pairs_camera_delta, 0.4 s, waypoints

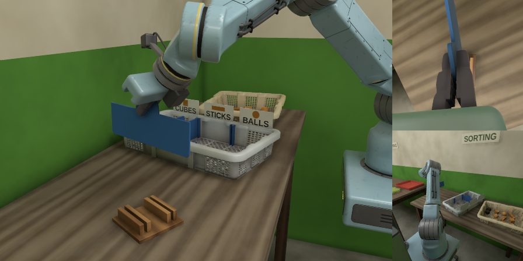R -95 -41 651, -55 56 62, 62 -23 75, 3. Base. Camera 374, 0 -95 -30

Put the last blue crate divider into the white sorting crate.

position x=+32 y=-33 z=+65 rotation rx=+2.5 ry=-22.8 rz=-2.1 grip=-3 | base forward=+0 left=+0 turn_left=+0.0
